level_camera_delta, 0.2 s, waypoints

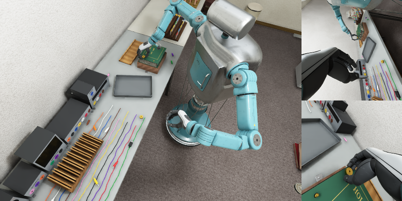R -4 982 1080, 0 100 1, -100 0 -6, 26, tips 15 26 124, 24 67 125, 6 68 125. L 139 809 415, -67 73 12, 5 21 -98, 15, tips 15 -32 125, 24 -62 125, 6 -62 126. Base. Camera 1110, 4 83 55, 100 -5 0

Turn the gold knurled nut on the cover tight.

R499500500499491500493t501504500i500496500m500496500 L500500500499501501500t500500500i500500500m500500500 B500500500
